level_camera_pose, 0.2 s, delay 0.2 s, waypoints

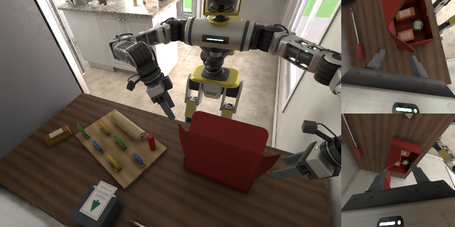R -25 433 446, 39 90 -20, -2 22 97, 68. L 295 494 254, -47 86 22, 73 23 64, 68. Base. Camera 1519, -4 71 70, 100 6 0
R494608362539590480498522597068 L574623313453586522573523564068 B500500500

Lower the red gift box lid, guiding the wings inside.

R494623351537591482498520598068 L574624313
